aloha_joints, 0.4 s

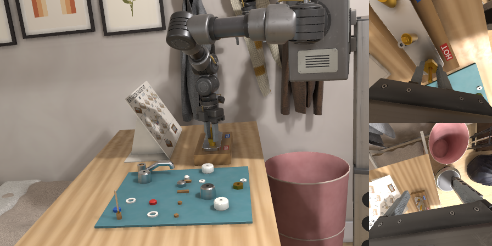R joints 151 56 -132 128 -82 32 -132, 380 -400 410, -1 0 -100, -97 -24 0, 110. L joints 94 1 -126 100 -54 -2 -112, 450 53 90, 0 0 -100, -87 49 0, 30. Torso joints 920. Base. Camera -57 1492 575, 38 -89 -26, -92 -37 -10
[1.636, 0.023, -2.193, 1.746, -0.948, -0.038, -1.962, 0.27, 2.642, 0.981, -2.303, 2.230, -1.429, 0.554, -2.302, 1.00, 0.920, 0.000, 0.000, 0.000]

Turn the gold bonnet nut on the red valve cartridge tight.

[1.642, 0.018, -2.205, 1.741, -0.936, -0.030, -2.047, 0.20, 2.641, 0.979, -2.303, 2.229, -1.428, 0.554, -2.302, 1.00, 0.920, 0.000, 0.000, 0.000]
